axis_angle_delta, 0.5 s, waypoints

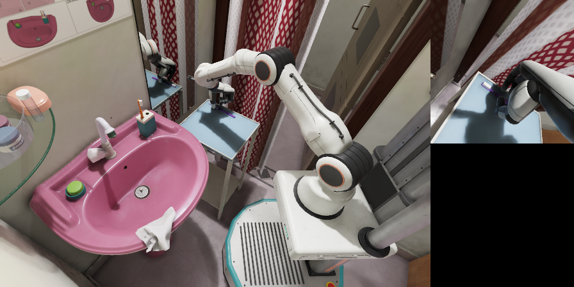R 357 -637 706, -9 11 -99, -63 -77 -3, 8, tips 24 46 154, 25 88 157, 9 62 106, -14 57 94, -31 55 84. Base. Camera 478 379 1572, -8 -65 -75, -100 4 7

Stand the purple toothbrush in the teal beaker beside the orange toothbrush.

position: -0.1 0.1 -1.8; rotation: 0.12 0.10 0.99 0.5; gripper: 0.9; index: 0.0 0.0 0.0; middle: 0.0 0.0 0.0; ring: 0.0 0.1 0.0; little: 0.0 0.0 0.0
